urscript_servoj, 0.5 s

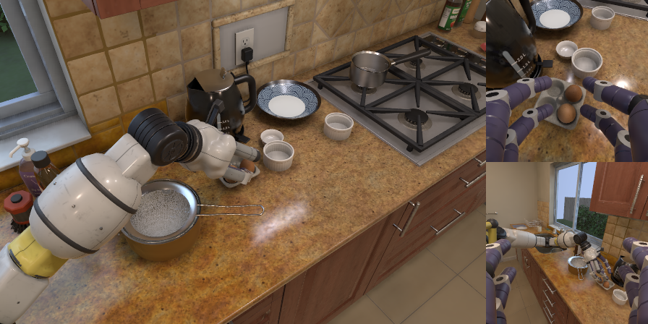R joints 58 28 -12 107 -61 77 -118, 584 -119 495, -11 99 -7, 99 11 9, 202, tips 29 -117 235, 29 116 235, -29 116 235, -29 -116 235. L joints 52 53 -37 109 64 -71 103, 846 372 97, 63 -34 -70, -48 -88 0, 54, tips 30 40 235, 29 -40 234, -29 -39 235, -29 39 234. Torso joints 611. Camera 111 263 812, 70 8 -70, 13 -99 1
servoj([1.0185, 0.4936, -0.2160, 1.8751, -1.0629, 1.3485, -2.0642]) # right
rq_move(0) # right
set_thumb([0.029, -0.117, 0.235]) # right
set_index([0.029, 0.116, 0.235]) # right
set_middle([-0.029, 0.116, 0.235]) # right
set_ring([-0.029, -0.116, 0.235]) # right
servoj([0.9018, 0.9288, -0.6527, 1.9083, 1.1166, -1.2333, 1.7975]) # left
rq_move(186) # left
set_thumb([0.030, 0.040, 0.235]) # left
set_index([0.029, -0.040, 0.234]) # left
set_middle([-0.029, -0.039, 0.235]) # left
set_ring([-0.029, 0.039, 0.234]) # left
set_torso([0.611])

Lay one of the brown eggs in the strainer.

servoj([0.8641, 0.9309, -0.6563, 1.9090, 1.0930, -1.1983, 1.7938]) # left
rq_move(216) # left
set_thumb([0.030, 0.027, 0.235]) # left
set_index([0.029, -0.028, 0.234]) # left
set_middle([-0.029, -0.027, 0.235]) # left
set_ring([-0.029, 0.027, 0.234]) # left
